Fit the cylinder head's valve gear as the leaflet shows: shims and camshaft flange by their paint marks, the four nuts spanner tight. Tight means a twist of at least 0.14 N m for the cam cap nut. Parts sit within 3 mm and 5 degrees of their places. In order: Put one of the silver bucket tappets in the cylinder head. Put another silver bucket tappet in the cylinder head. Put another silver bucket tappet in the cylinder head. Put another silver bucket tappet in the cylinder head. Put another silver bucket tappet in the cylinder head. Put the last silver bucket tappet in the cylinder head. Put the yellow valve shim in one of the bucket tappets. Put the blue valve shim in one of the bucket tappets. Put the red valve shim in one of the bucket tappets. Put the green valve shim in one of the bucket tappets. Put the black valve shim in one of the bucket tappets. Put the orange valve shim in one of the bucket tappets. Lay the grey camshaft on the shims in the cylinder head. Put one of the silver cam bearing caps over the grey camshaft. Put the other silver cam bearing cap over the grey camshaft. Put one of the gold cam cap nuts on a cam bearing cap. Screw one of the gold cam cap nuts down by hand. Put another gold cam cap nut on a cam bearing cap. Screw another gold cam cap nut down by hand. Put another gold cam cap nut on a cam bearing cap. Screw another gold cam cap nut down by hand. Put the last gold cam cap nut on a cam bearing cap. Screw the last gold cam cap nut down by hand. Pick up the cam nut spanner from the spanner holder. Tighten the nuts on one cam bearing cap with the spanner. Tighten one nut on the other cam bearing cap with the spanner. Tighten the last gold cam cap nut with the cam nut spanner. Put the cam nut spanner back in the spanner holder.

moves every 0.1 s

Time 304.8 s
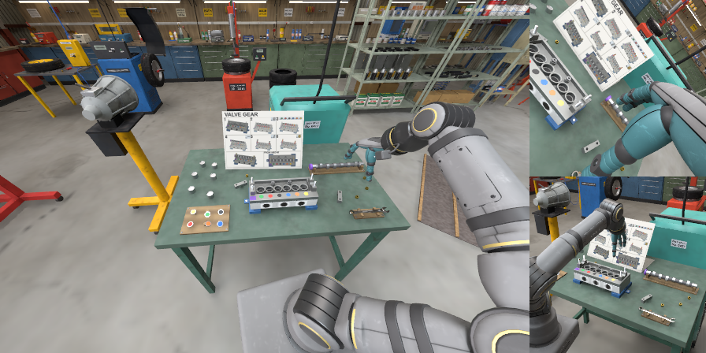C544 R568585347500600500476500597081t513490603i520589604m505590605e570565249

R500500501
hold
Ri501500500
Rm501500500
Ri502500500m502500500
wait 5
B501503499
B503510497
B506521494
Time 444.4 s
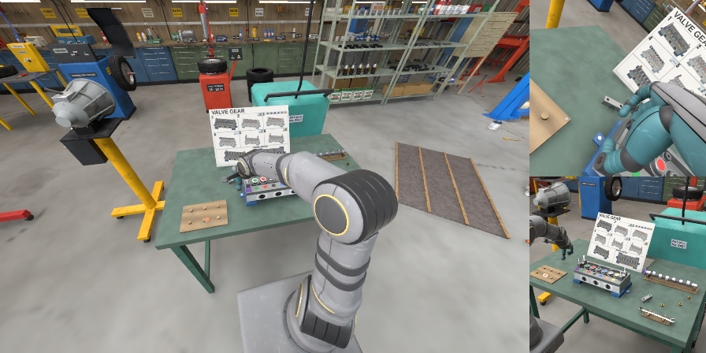C544 R470629368484599495468499595021t514516590i514563591m506537562e530552288

R447537465499508502500
R449539466499507502500
R452538468499507502500e470509513
R458534472500506502500
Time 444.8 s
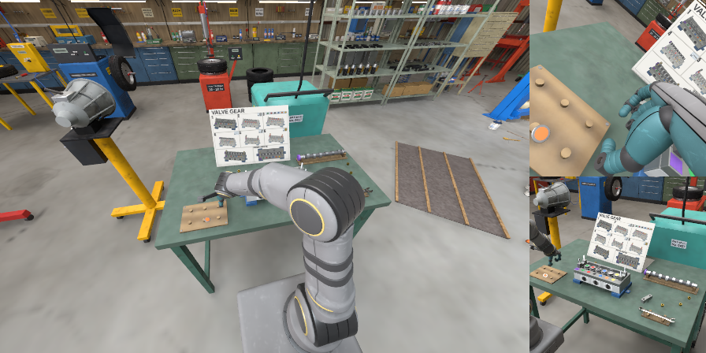C544 R454640358482598495475500597021t514516590i514563591m506537562e521554290

R465528477500505501500
R475521484500504501500
R483514489500503501500
R491508494
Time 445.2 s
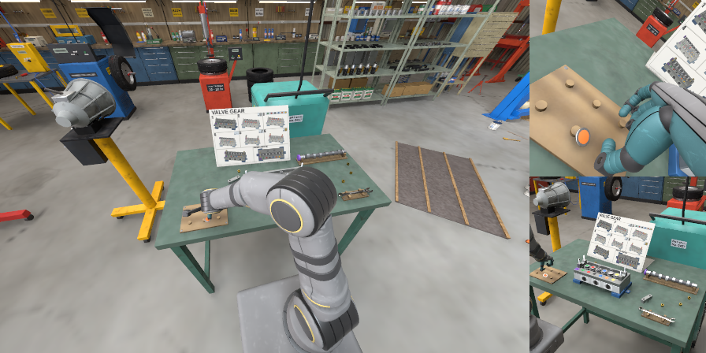C544 R445648351481598496480500598021t514516590i514563591m506537562e514556293

hold
R499501499
hold
hold
hold
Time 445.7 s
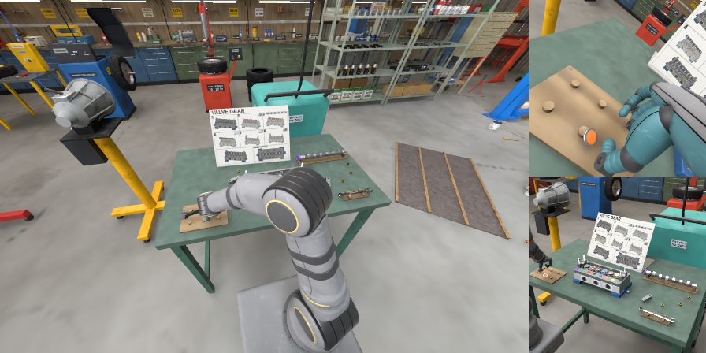C544 R443649351481598496481500598021t514516590i514563591m506537562e513557293

R499507500500501500500
R497516500
R496525499
R495529499
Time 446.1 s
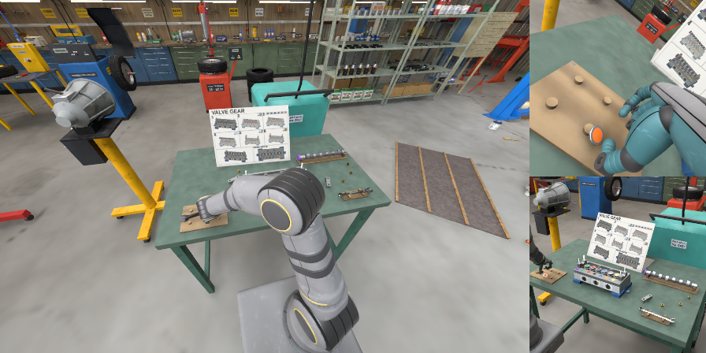C544 R442654350481598497482500598021t514516590i514563591m506537562e511558294

R495527499
R496522499t500503500i500498500
R498514500t500505500i500496500
R499508500
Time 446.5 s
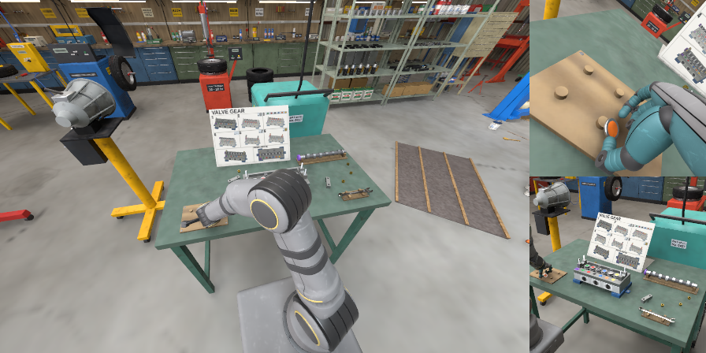C544 R441661350481598497482500598017t514519590i514560591m506537562e507561297

Ri500496501
Rt500502500i500496501
Ri501496500
Rt501502500i501495500
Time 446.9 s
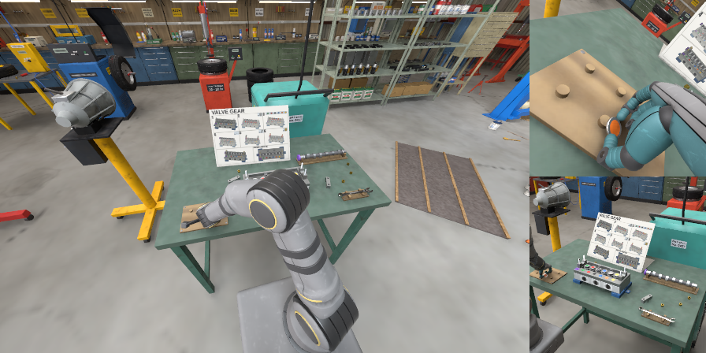C544 R441661350481598497482500598012t514522590i515556592m506537562e506562297

Rt501503500i501495500
Rt500499500i500499500
Rt500502499i500498498m500500499
Rt500503499i500497498m500500497
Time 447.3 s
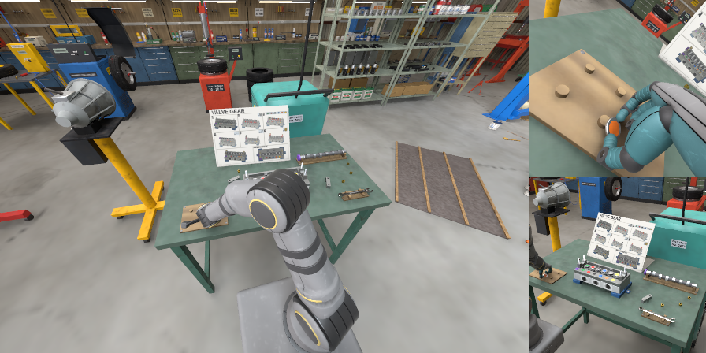C544 R441661350481598497482500598011t514522591i515554591m506537561e506562297

Rt500505499i500496499
Rm500500497
R501498500t501506498i501494498m500500497
R501490500
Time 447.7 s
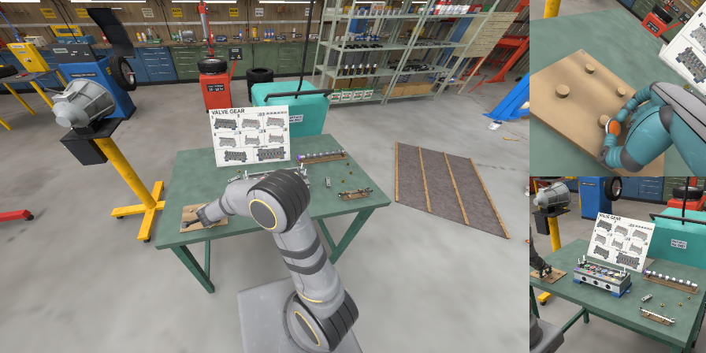C544 R441661350481598497482500598011t514522591i515554592m506537557e506561297

R501477501m500500497
R503459501
R504444502
R506434502t500506497m500500498
